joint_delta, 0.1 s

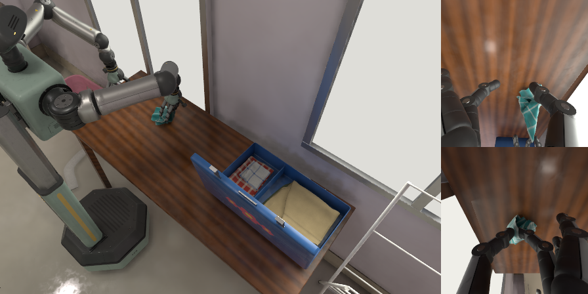R joints 93 30 -122 84 -51 9 -34, 591 -173 144, 4 16 -99, -100 1 -4, 0, tips 0 -8 146, 23 78 145, 0 8 148, -23 77 145. L joints 96 33 -122 106 -53 -1 -20, 488 132 155, 1 -15 -99, 100 0 1, 51, tips 0 35 145, 23 -103 129, 0 -33 147, -23 -101 130. Torso joints 852. Base. Camera -194 -1165 1452, 46 39 -80, 64 -76 0

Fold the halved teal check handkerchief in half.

R500497500495499503499500t500517492i500500500m500475487r500500500 L499498500499500499501499t500499500i500501500m500501500r500500499 B500500500
